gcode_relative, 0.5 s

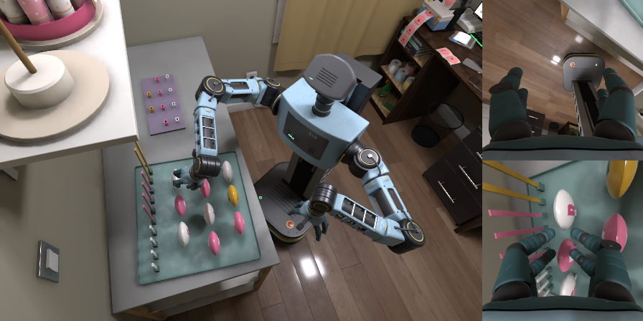R 566 -201 162, 20 -46 -86, -73 52 -44, 21, tips 19 -18 130, 19 19 131, -19 19 131, -19 -19 131. L 346 223 140, 0 0 -100, 0 -100 0, 112, tips 19 66 131, 19 -66 131, -19 -66 131, -19 66 131. Base. Camera 791 285 1157, -38 -35 -86, -71 70 3

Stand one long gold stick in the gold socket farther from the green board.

T1 G91 G1 X-1.4 Y-49.0 Z5.6 A-11.2 B4.4 C16.2 S23.7
T1 M100 (thumb) 0.0 -7.9 1.9
T1 M100 (index) 0.0 10.4 3.9
T1 M100 (middle) 0.0 10.4 3.9
T1 M100 (ring) 0.0 -10.4 3.9
